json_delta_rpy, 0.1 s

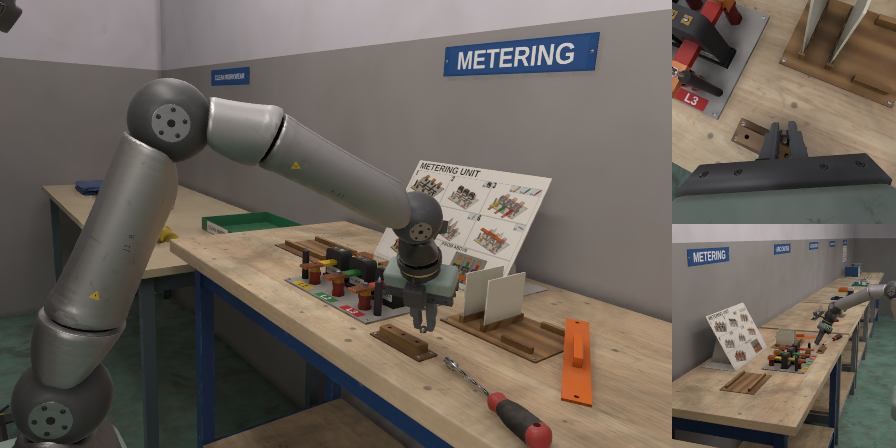R 581 -109 43, 40 22 -89, 48 -88 0, 12. Base. Camera -48 -696 385, 58 79 -21, 81 -58 4

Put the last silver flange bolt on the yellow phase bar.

{"arm": {"position": {"x": -8.3, "y": 16.4, "z": 8.0}, "rotation": {"roll": 1.1, "pitch": -1.5, "yaw": 7.0}, "grip": 0.00}}
